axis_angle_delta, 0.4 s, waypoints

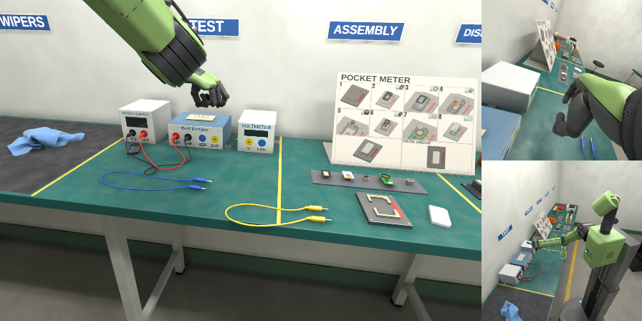R 364 -544 169, 10 -23 -97, -69 -71 10, 12, tips 17 27 106, 17 66 107, 7 43 74, -10 40 66. Base. Camera -353 -309 367, 82 -38 -44, -41 -91 3

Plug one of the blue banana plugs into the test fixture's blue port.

position: -0.1 0.0 0.0; gripper: 1.3; thumb: 0.0 0.0 0.0; index: 0.0 0.1 0.0; middle: 0.0 0.0 -0.1; ring: 0.0 0.0 -0.1
base: 0.0 0.0 -10.1
